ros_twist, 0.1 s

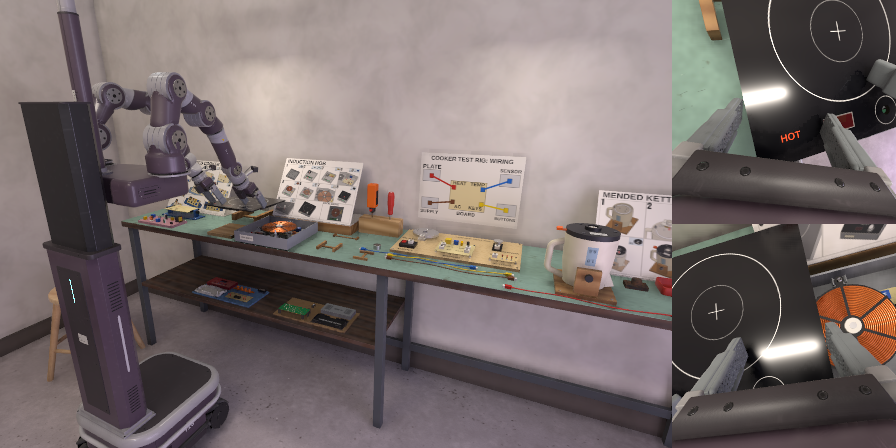R 540 -144 149, 61 3 -79, -2 -100 -5, 94. L 508 44 144, 39 -33 -86, -35 -92 19, 94. Base. Camera -823 -1245 575, 85 43 -29, 45 -89 -1

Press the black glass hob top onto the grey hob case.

right_twist: {linear: {x: -0.001, y: 0.007, z: 0.002}, angular: {x: 0.00, y: 0.00, z: 0.00}}
right_gripper: {position: 0.094}
left_twist: {linear: {x: -0.002, y: 0.005, z: 0.001}, angular: {x: 0.00, y: 0.00, z: 0.00}}
left_gripper: {position: 0.094}
cmd_vel: {linear: {x: 0.000, y: 0.000}, angular: {z: 0.00}}
